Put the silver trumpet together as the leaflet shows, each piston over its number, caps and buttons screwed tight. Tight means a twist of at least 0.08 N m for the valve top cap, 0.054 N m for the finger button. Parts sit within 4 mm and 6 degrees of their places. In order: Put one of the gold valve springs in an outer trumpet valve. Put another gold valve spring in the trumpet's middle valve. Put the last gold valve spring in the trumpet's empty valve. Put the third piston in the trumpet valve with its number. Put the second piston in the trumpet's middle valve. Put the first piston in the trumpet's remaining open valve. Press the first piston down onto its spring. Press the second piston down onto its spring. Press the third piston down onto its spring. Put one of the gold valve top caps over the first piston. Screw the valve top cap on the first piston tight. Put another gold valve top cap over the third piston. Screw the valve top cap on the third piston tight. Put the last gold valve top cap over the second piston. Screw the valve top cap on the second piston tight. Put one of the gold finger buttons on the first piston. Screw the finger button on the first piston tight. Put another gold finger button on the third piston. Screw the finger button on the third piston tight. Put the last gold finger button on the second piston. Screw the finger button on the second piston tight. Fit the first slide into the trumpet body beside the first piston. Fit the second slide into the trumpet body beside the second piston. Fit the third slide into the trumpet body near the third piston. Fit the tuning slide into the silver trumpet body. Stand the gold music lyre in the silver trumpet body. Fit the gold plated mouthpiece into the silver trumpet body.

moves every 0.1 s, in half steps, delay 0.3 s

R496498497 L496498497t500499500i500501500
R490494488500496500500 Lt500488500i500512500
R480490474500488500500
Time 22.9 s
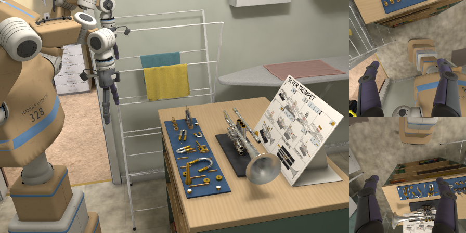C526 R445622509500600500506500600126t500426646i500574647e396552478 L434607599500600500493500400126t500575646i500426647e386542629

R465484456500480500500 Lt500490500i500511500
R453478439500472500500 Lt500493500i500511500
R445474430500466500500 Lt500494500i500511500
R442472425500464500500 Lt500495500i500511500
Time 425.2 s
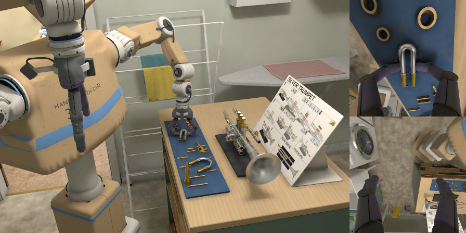C526 R455579400500600500484500599126t500426646i500574647e400516389 L503697590497600497599503489027t500523630i500479630e485580614

hold
Re504500500 Le492508504
hold
hold
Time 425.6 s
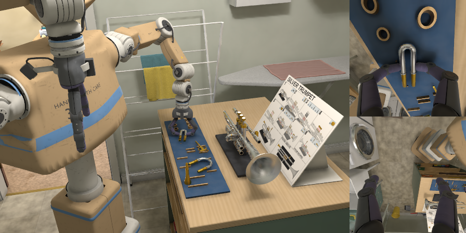C526 R455579400500600500484500599126t500426646i500574647e400516389 L503697590497600497599503489027t500523630i500479630e485581615

hold
hold
Re500500502 L498488498e492502504
L498478500e490494506
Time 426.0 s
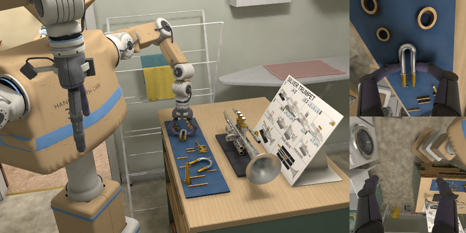C526 R455579400500600500484500599126t500426646i500574647e400516389 L503697590497600497599503489027t500523630i500479630e484582615

L498464498
L500456500500506500500
L514454508500524502500
L534454517498542500500
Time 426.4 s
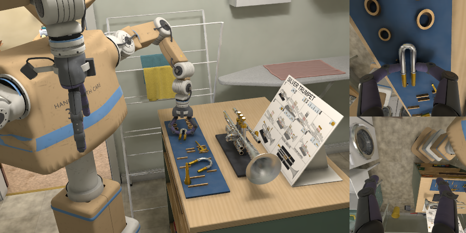C526 R455579400500600500484500599126t500426646i500574647e400515389 L504693590497600497599503489027t500523630i500479630e482580617

L552468529496552500500
L565482535496556500500
L571494537496558502500
L575502539498558500500
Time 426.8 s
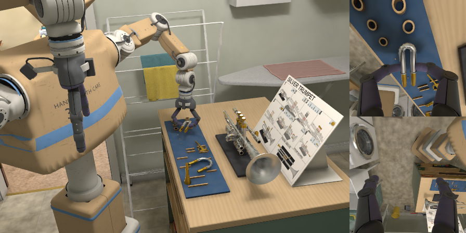C526 R454580400500600500484500599126t500426646i500574647e400515389 L512685595495600496591503458027t500523630i500479630e481577617

L573512539498558498500
L563522535496556500500
L546532525496550500500
L530538515498542498500
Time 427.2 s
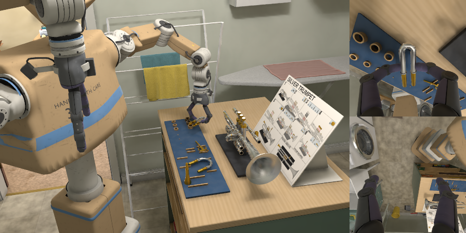C526 R455579400500600500484500599126t500426646i500574647e400516389 L527686603493600496569502427027t500523630i500479630e488585613

L514536510502526498500
L502532504502510498500
L496522500
L496514500
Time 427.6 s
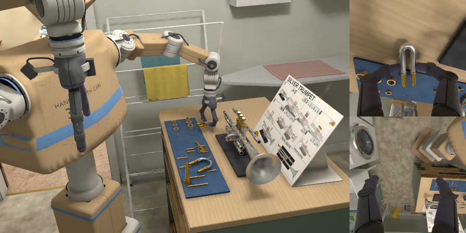C526 R455579400500600500484500599126t500426646i500574647e400516389 L535695607491600495544500410027t500523630i500479630e495595605

hold
hold
L498498500
hold
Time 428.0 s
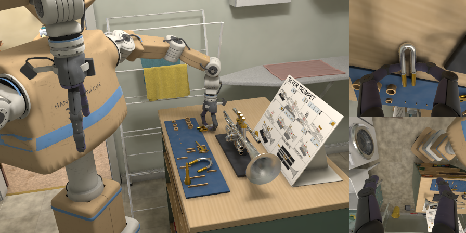C526 R454579400500600500484500599126t500426646i500574647e400516389 L534698607492600495544499410027t500523630i500479630e496598604

Lt500496498i500506498
Lt500499499i500502499
Lt500501500i500499500
Lt500503500i500497500
Lt500505500i500495500
Lt500507501i500493500
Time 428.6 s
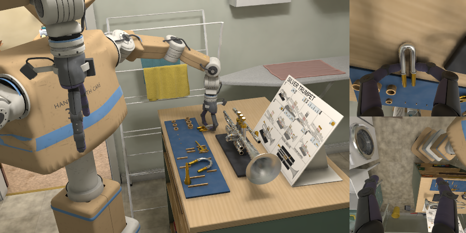C526 R455579400500600500484500599126t500426646i500574647e400515389 L534698607492600496544500410028t500523629i500479630e496598604

Lt500504501
Li500497500
L496494498
L498484498
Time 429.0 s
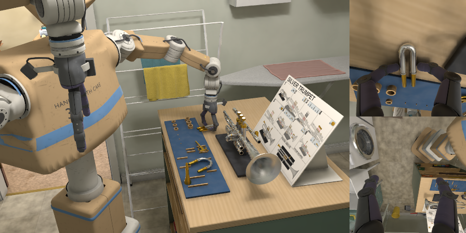C526 R455579400500600500484500599126t500426646i500574647e400516389 L535699607492600496544500410040t500529630i500473631e496598604

L498474500
L498466498
L498462498
L498468500502500496500
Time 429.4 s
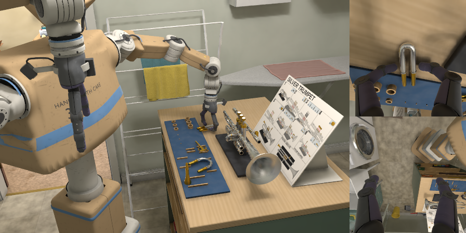C526 R455579400500600500484500599126t500426646i500574647e400516389 L535697607492600496544500410043t500530630i500471631e496596605

L496478498504500492500
L494486498
hold
hold
